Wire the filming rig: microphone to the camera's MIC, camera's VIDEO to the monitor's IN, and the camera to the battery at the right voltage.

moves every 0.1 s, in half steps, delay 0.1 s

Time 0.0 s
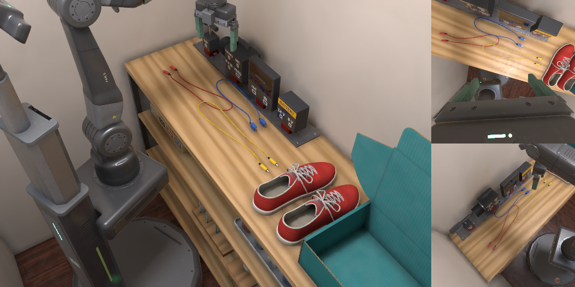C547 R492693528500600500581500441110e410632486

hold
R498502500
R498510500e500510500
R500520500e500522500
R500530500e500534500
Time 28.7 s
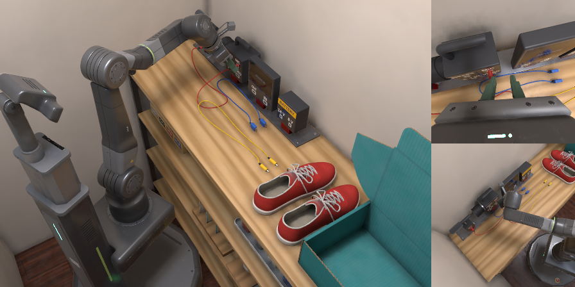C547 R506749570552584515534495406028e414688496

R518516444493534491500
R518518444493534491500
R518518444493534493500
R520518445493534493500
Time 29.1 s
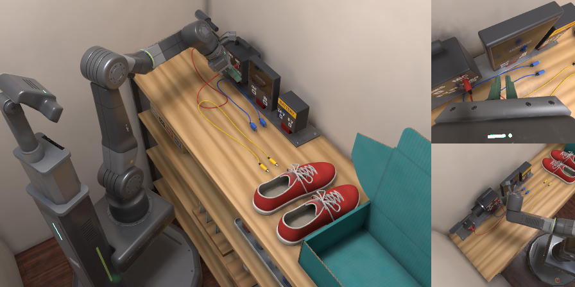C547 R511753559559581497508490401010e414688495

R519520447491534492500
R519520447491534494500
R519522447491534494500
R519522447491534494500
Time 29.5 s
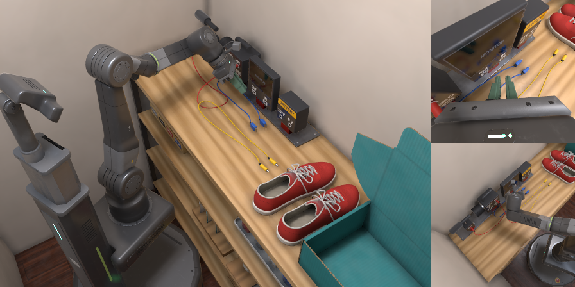C547 R515757547559577477482484403010e417688498

R517522446490534496500
R517524448490534496500
R519526448489534496500
R519528448488532498500
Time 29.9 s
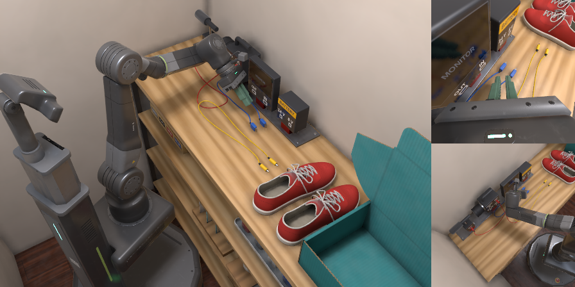C547 R519763536553573457458479412010e423690503

R519530450490532498500
R518530456490530498500
R511524469492522499500
R505516483496512499500
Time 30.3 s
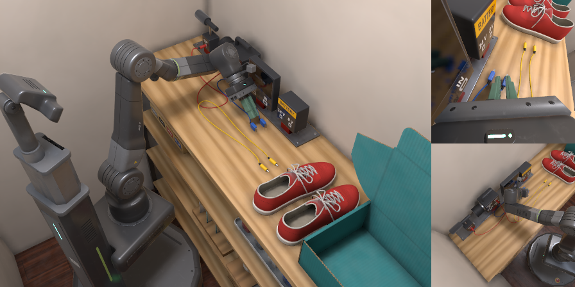C547 R523769526542568441439473426010e431693509

R501508492
R498502498500502500500
hold
hold
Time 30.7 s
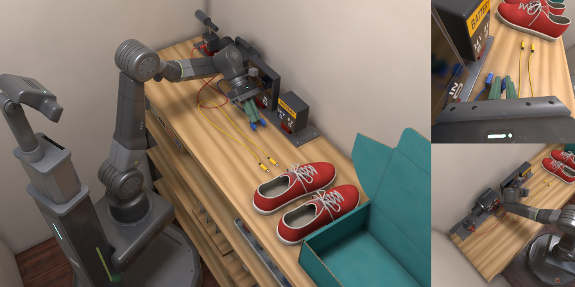C547 R524771524540568438436472428010e434694511

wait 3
R502506498
R503514496
R503514496
R498510498
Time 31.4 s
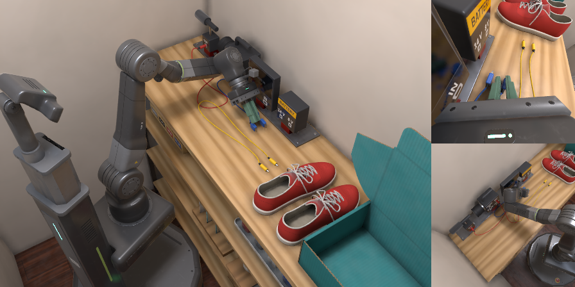C547 R524772524540568438436472428010e434694511

R491504494
R481502491
R480502488502500500500
R480504488504500499500
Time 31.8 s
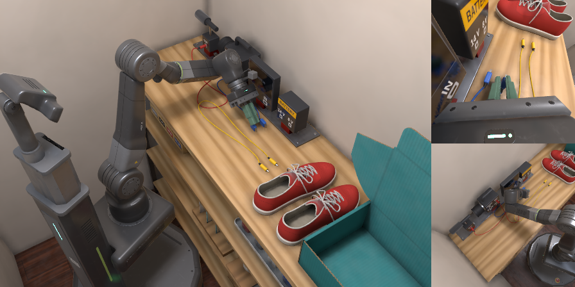C547 R523773523540568438436472428010e434694511

R482506489512500490500
R483508491521500481500
R487508492528500476500
R491508494528500478500
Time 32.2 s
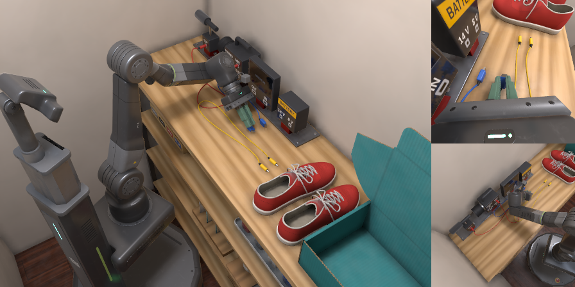C547 R519774521545569444435483426010e428691506

R494498497518500487500
R498490500507500495537
R499484504
R499484506
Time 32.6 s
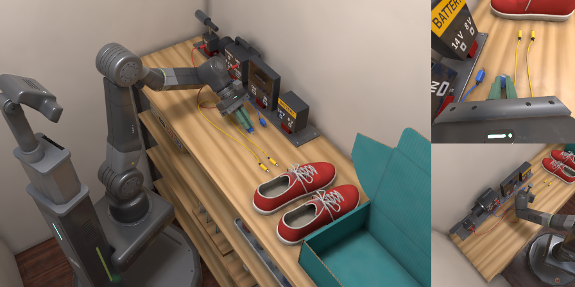C547 R518774521553571453434500425010e423690500

R499488504
hold
hold
R498500500
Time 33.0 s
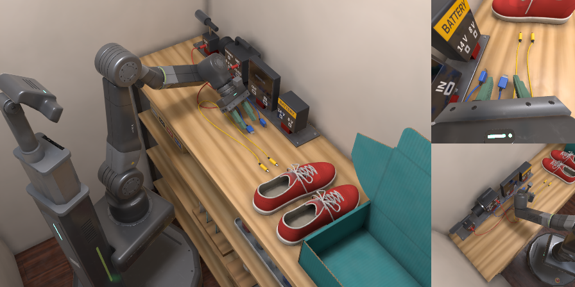C547 R518772522553571453434500425047e423689500

hold
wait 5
R500500500500506500488
R500500500500516500500
R500502502498526500500
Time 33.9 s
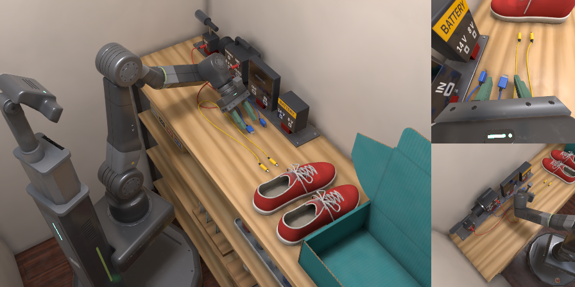C547 R518772522551571452431500427047e423690500

R502502502498534500500
R502502502500538500500
R500502500500536500500
R500502500500528500500
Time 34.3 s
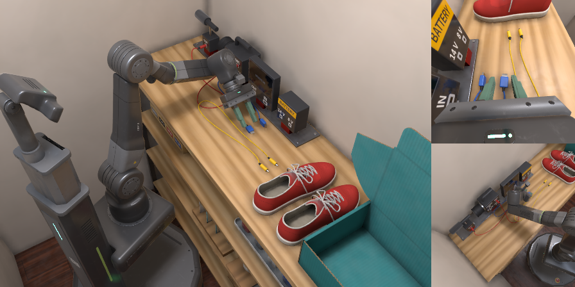C547 R519773522537571440415500447035e430692507

R500506500500520500500
R498516500
R498524498
R498522498
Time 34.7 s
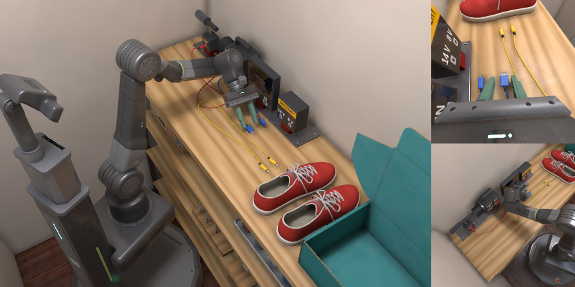C547 R519775522530571436409500458035e434694511

R498516500
R498508500
hold
R498502500500500500500
R498502500500500500465
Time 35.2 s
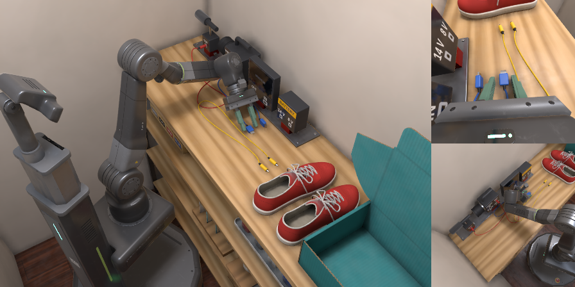C547 R519778522530571436410500457035e435695512

hold
hold
hold
hold
hold
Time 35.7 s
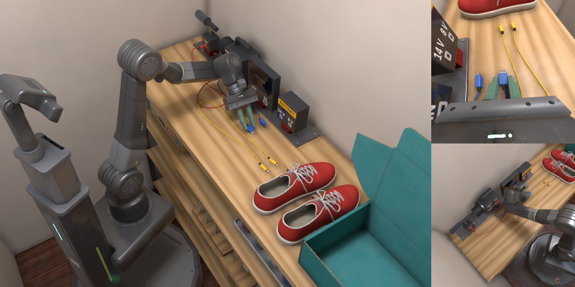C547 R519778522530570436410500457020e435695512

hold
hold
R498500500500500500500
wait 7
R498498500500500500518
hold
hold
hold
hold
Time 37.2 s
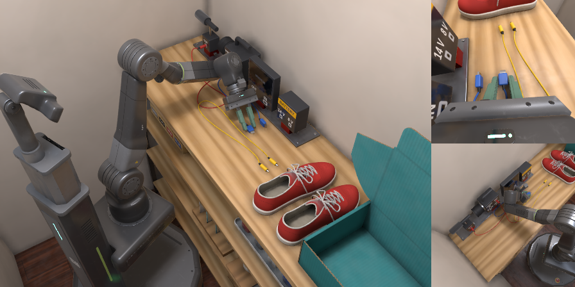C547 R518778522530570435409500457034e435695513

hold
hold
R500494498
R500486498502500500500
R498476498
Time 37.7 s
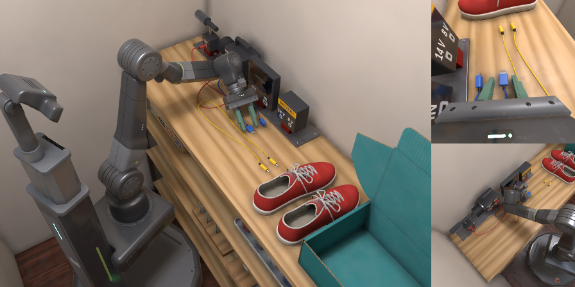C547 R519777522530570436410500457038e435695512

R498472498
R498476500
R498482500
hold
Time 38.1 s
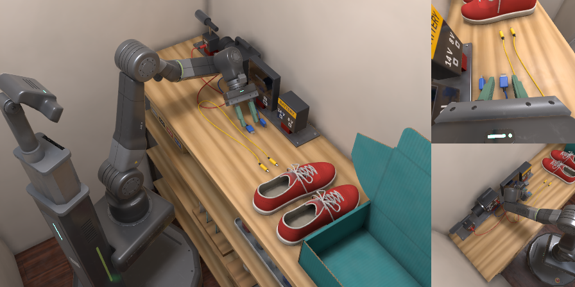C547 R519772522530571436410500457038e434694511

R500496498
hold
R498498500
hold
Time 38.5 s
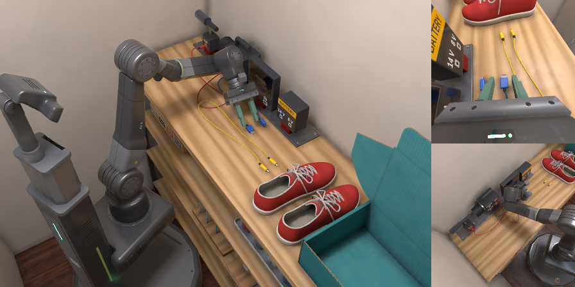C547 R519772522530571436409500457038e433694510

hold
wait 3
R500502500500500500492
R502506500
R502508498500498500500
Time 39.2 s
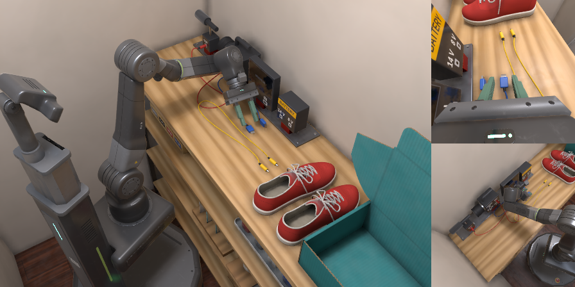C547 R519772522530571436410500457038e434694511

R500510498
R498518500
R498524500
R498520500
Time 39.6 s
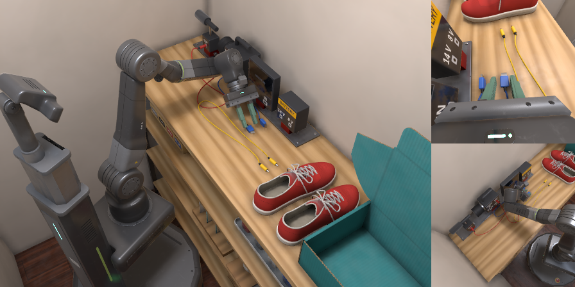C547 R519775522531571436410500457030e434694511

R498510498
R498504500
hold
hold
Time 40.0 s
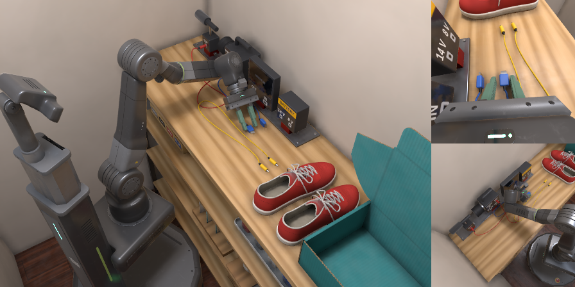C547 R519778522531571436410500457030e435695512

R498498498500500500470
hold
hold
hold
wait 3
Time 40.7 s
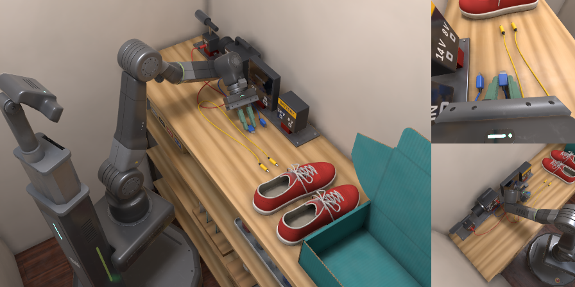C547 R519778522530571436410500457020e435695512

hold
R500490500500496500500
R500480500500492500500
R498468502500482498500
R497460506500472498500
R496454510500466500500
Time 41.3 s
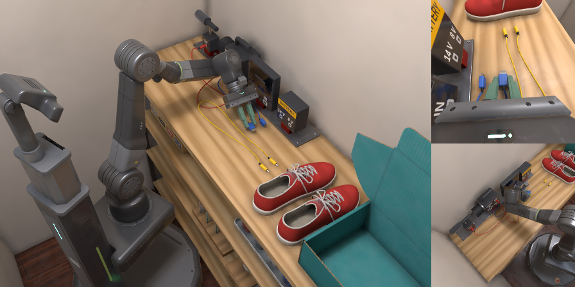C547 R519774523535571438413500450020e433693510

R495452515500462500500
R492456521500462500500
R491460527500462500500
R490466533502462500500
